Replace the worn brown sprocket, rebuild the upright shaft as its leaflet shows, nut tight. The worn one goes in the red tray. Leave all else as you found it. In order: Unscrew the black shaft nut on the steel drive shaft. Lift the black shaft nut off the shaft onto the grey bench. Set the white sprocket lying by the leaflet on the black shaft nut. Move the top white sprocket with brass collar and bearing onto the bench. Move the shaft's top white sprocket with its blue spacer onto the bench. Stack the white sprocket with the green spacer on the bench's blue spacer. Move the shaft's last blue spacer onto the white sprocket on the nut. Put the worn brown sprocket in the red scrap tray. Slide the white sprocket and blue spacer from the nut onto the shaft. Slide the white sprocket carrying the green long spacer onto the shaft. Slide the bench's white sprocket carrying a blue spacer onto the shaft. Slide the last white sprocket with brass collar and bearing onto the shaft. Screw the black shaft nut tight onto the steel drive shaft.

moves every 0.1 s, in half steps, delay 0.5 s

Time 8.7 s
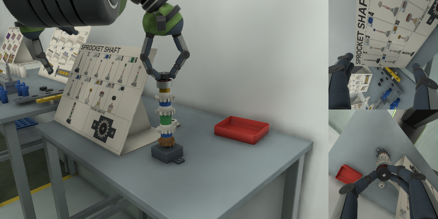C518 R502535414499600500401499489020t500481644i512517645m488519646e476492329 L424525471535572560464569438126t500575645i512426647m488426647e367489375

R496496499504430499500
R496496499504456499500
hold
R495496497502490499500
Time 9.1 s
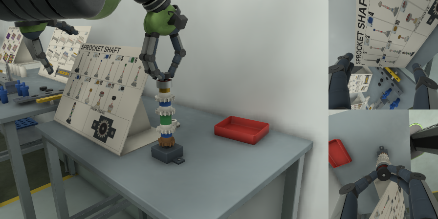C518 R502535414499600499423499436020t500481644i512517645m488519646e474490320 L424525471535572560464569438126t500575645i512426647m488426647e367489375

hold
hold
hold
Rt500514495i500490497m500488496
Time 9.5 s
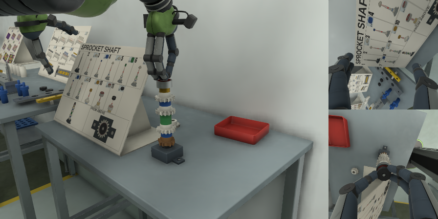C518 R502535414500600500451500413020t500481644i512517645m488519646e470489317 L424525471535572560464569438126t500575645i512426647m488426647e367489375

R494498495500500500500t500499500i500499500m500499500
R494498494t500499500i500501500m500501500
R493498490t500498500i500503500m500503500
R489498485t500498500i500504500m500504500
R483500480t500494499i500510500m500509500
R467500483500504500500t500493499i500510500m500508500
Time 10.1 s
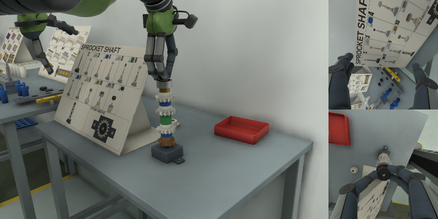C518 R502535414500600500453500412020t500481644i512517645m488519646e470489316 L424525471535572560464569438126t500575645i512426647m488426647e367489375

R450500486500506500500t500495499
R445500477500510500500t500499500i500504501
R453500462500510500500i500502501
R474500445498510501500t500504500m500501500
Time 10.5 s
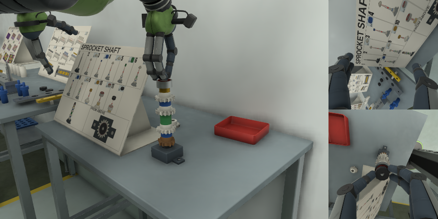C518 R501535413500600500453500412029t500475645i512519646m488521646e469488315 L424525471535572560464569438126t500575645i512426647m488426647e367489375

R502500439498512501500t500506500
R532500448498512501500t500507500
R556502466498514501500t500506500
R561500502500514500500
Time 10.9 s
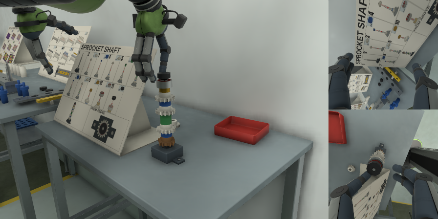C518 R495535411501600501451501413048t500463645i512529646m488529646e472487311 L424525471535572560464569438126t500575645i512426647m488426647e367489375

R551502530500514500500t500498500
R524500551500512500500t500496501
R494500561500512500500t500493501
R465498557500510500500t500491502
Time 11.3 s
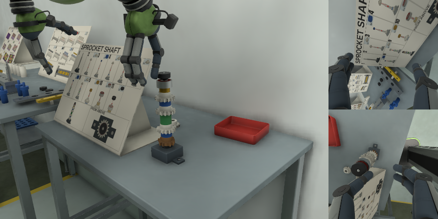C518 R492534404500600500446500416042t500470645i512530647m488530646e472484303 L423525471535572560464569438126t500575645i512426647m488426647e367489375

R440496548503510501500t500489502
R427498521501508502500
R434500483498508501500
R462500451500508500500t500506499
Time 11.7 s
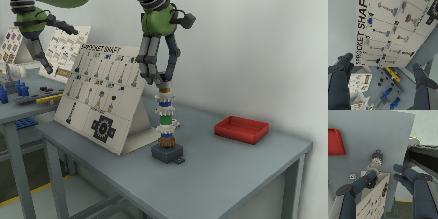C518 R501535405500600500440500420037t500476644i512530647m488530646e468486308 L424524470535572560464570438126t500575645i512426647m488426647e368489375

R490500436500510500500t500507499
R524500444500510500500t500507499
R551500461498512501500
R559500494500512500500
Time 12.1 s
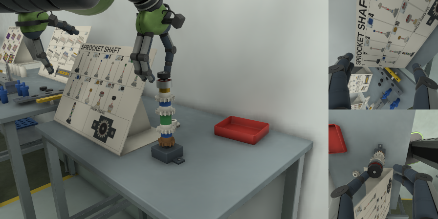C518 R495534412500600501435500424052t500461646i512530647m488530646e475488313 L424525471535572560464569438126t500575645i512426647m488426647e368489375

R551500524500512500500
R528498548500512500500t500497500
R503498562500512500500t500495501
R475498560500512500500t500494501
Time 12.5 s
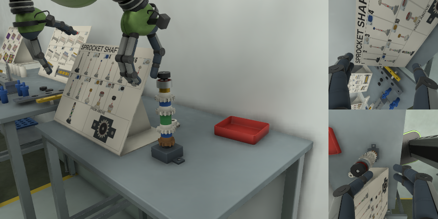C518 R491534405500600500432501427043t500470645i512530647m488530646e476485306 L423525471535572560464570438126t500575645i512426647m488426647e367489375

R450496555503508501500t500492502
R434498529500508500500
R434498496500508500500t500506500
R452500461500510500500t500508499
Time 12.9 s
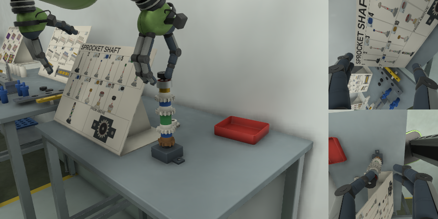C518 R500534405500600500427500432039t500474644i512530647m488530646e472486309 L424524470535572560464570438126t500575645i512426647m488426647e367489375

R479500440500510500500t500509499
R513500440500510500500t500509498
R541500451498512501500t500505499
R556500485500512500500t500501500
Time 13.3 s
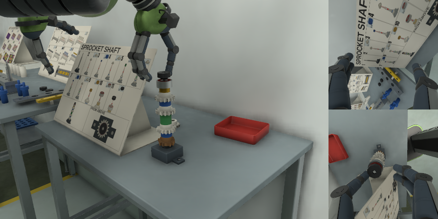C518 R495534413500600500422500437052t500461646i512530647m488530646e476489317 L424525471535572560464569438126t500575645i512426647m488426647e368489375

R555500514500512500500t500498500
R536500541500510500500t500497501
R512498557500510500500t500495501
R484498562500510500500t500494501
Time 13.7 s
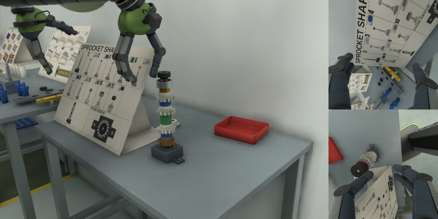C518 R490534407501600500419501441042t500471645i512530647m488530646e479487311 L423525471535572560464570438126t500575645i512426647m488426647e367489375

R458496561503510501500t500494501
R440500537500508500500t500502500
R434500504500508500500t500506500
R446498469500510500500t500508499
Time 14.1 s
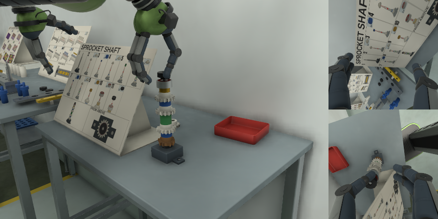C518 R498534406500600500415500447039t500474644i512530647m488530646e474488312 L424524470535572560464570438126t500575645i512426647m488426647e367489375

R468498445500510500500t500510499
R501498437500512500500t500510499
R533500444498512501500t500506499
R552502471501512502500t500501500
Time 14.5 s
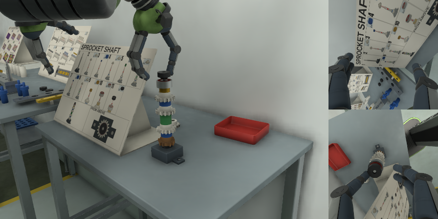C518 R495534414500600500412500452051t500461646i512530647m488530646e477490321 L424525470535572560464569438126t500575645i512426647m488426647e368489375

R556500504500512500500t500498500
R540500534500512500500t500496501
R525498553499510498500
R522498552500506500500t500494501
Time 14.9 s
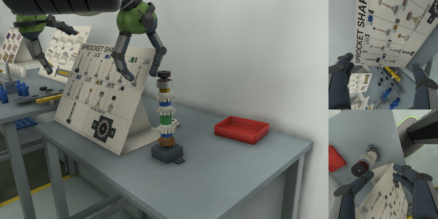C518 R489533409501600500410501457041t500471645i512530647m488530646e480489316 L423525471535572560464569438126t500575645i512426647m488426647e367489375

R523500541t500496500
R518500524500500500500
Rt500501500
hold
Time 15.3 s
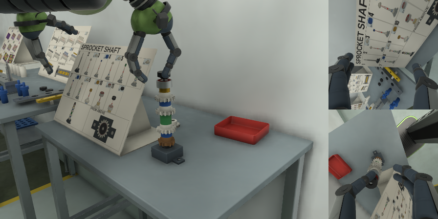C518 R497534407500600500407500463039t500474645i512530647m488530646e476489315 L424524470535572560464570438126t500575645i512426647m488426647e367489375

Rt500502500
hold
hold
R490500495
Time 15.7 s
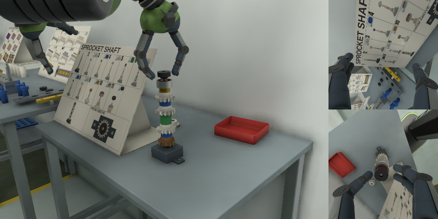C518 R501534414500600500406500466046t500467646i512530647m488530646e475491323 L424525471535572560464569438126t500575645i512426647m488426647e367489375

R477500495
R464500505
R455500518
R448500514
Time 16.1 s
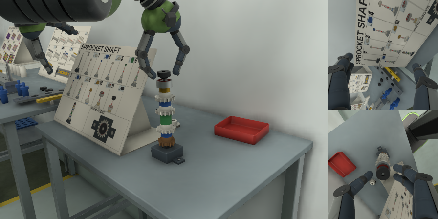C518 R501534414500600500406500466044t500469646i512530647m488530646e475491323 L423524470535572560464569438126t500575645i512426647m488426647e367489375

R441500500t500505499
R447500471t500508499
R460500445t500511499
R493500431t500513498
